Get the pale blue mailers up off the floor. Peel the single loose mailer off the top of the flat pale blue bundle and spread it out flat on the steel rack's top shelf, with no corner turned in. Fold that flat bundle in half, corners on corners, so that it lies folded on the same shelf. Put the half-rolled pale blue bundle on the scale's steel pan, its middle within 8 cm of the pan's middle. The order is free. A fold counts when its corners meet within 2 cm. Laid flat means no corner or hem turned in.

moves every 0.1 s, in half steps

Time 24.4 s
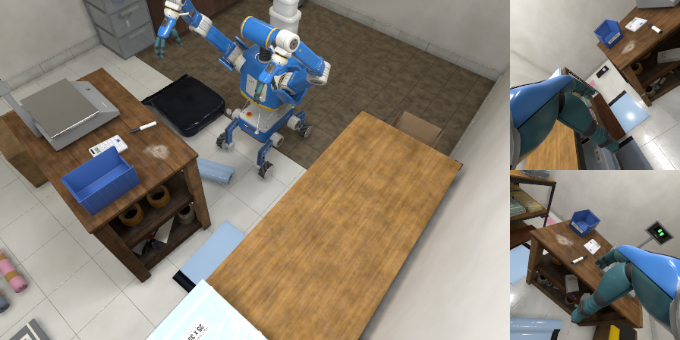C556 R407730565507599491436497423096t515488623i521606624m504606625e431745641 L513737507500600500564500577096t515512623i521394624m504394625e576748555

R520498448470500473500e479512506
R526496443466502466500e476514509
R533490442462502459500e469518510
R540484441458502449500e466522507
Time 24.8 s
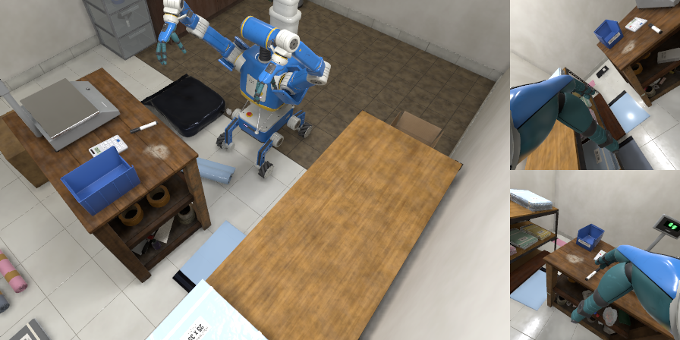C556 R413729553527591470434495425096t515488623i521606624m504606625e426748642 L513737507500600500564500577096t515512623i521394624m504394625e576748555

R544478445458502438500e463524510
R548470449460502428500e461526511
R550460456462502418500e459528511
R548448466462500407500e458532514
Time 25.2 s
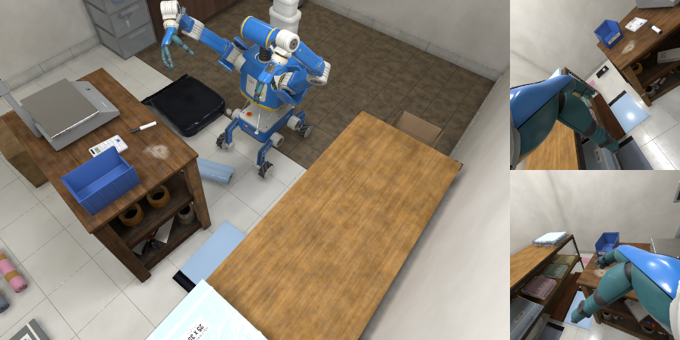C556 R424723541562559448433506426096t515488623i521606624m504606625e419752644 L513737507500600500564500577096t515512623i521394624m504394625e577748555

R540440479465500396500e457536518
R529432492471498387500e457538518
R514430503479494378500e457538521
R494430514485490369500e458538523
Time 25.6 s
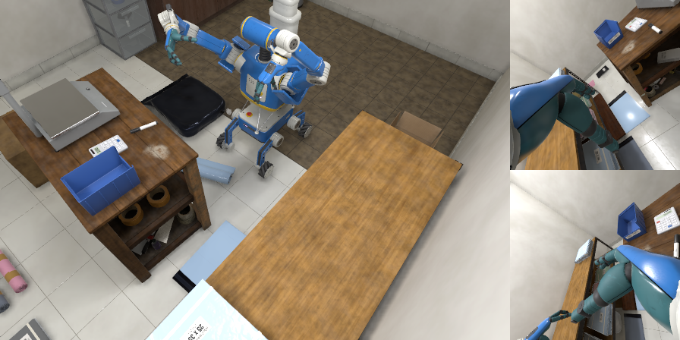C556 R431708538582490444451537421096t515488623i521606624m504606625e411759648 L513737507500600500564500577096t515512623i521394624m504394625e576748555

R475436520491486364500e460540524
R462446524495482363500e465538524
R460460521500480366500e472532523
R461476517505476367500
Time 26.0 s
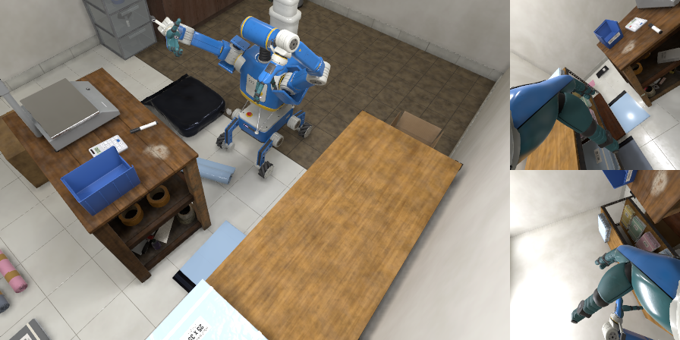C556 R424695542545425452506556417096t515488623i521606624m504606625e405766653 L513737507500600500564500577096t515512623i521394624m504394625e576748555

R458492514507472367500
R454512510510470367500
R447532508510470367500
R449554504512472369500e484520521
